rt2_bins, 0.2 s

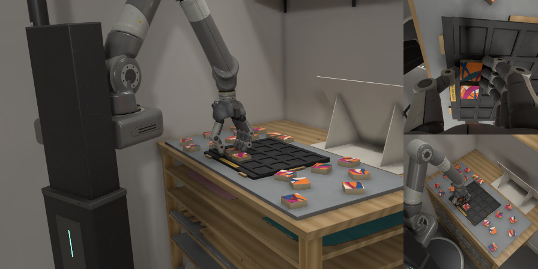R 451 -118 52, 3 -1 -100, 90 -43 3, 47, tips 0 -36 176, 30 33 178, 0 34 179, -30 33 178. Base. Camera -777 -997 482, 75 62 -24, 62 -78 -6

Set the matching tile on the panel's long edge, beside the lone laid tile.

0 128 128 128 128 128 128 170 128 124 128 128 132 128 128 131 128 128 131 128 128 128 128
